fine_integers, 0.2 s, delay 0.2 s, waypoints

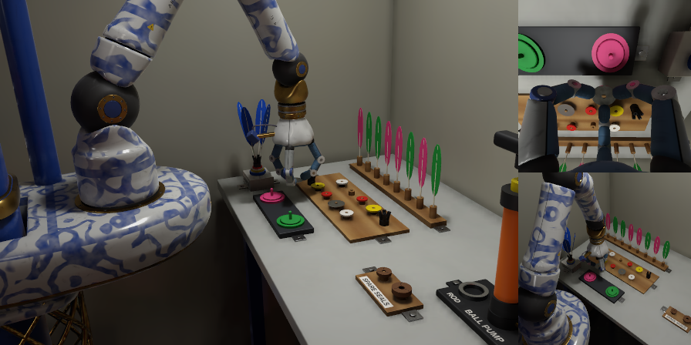R 442 71 50, 0 -1 -100, 61 80 0, 28, tips 0 -24 132, 19 10 132, -18 10 132. Base. Camera -19 -911 475, 34 88 -35, 92 -38 -6
44225,7074,4984,10034,29723,-69,2760,0,-2364,13218,1867,1046,13239,-1792,968,13205,0,0,0

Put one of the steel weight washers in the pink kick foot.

41078,8362,4984,9838,29774,-124,1263,0,-2136,13143,1567,708,13045,-1592,881,13105,-68,-52,3
